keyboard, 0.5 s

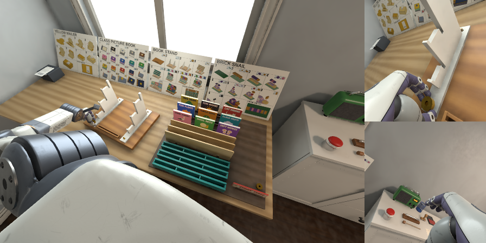R 594 372 47, 32 85 42, 50 -53 68, 96, tips 15 -12 123, 21 106 124, 4 106 125, -13 107 122, -28 104 102. L -535 701 538, 0 100 -1, 44 -1 -90, 25, tips 17 -27 124, 24 -67 125, 6 -66 125, -9 -40 59, -21 -40 53. Base. Head 37 52. Camera 749, 0 79 61, 100 0 0

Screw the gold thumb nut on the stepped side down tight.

L> a1 w1 q47 j1 x1 index 0 1 0
